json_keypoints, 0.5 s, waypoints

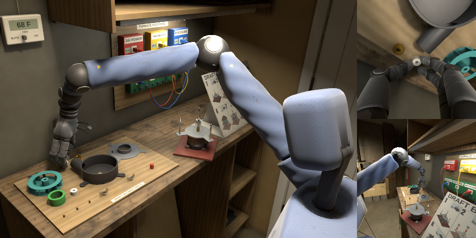R 891 129 34, 11 17 -98, -59 80 8, 13, tips 0 -19 175, 15 18 178, -15 14 177. Base. Camera -30 583 654, 58 -70 -42, -76 -65 4
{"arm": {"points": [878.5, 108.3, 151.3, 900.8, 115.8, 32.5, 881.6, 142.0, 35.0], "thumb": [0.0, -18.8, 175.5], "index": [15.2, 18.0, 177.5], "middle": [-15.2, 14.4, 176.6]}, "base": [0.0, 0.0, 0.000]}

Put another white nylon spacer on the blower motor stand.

{"arm": {"points": [869.1, 93.0, 195.9, 888.5, 105.2, 77.6, 877.0, 121.5, 79.1], "thumb": [0.0, -13.8, 173.7], "index": [15.2, 11.3, 175.7], "middle": [-15.2, 12.5, 175.9]}, "base": [-0.1, -0.1, 0.000]}
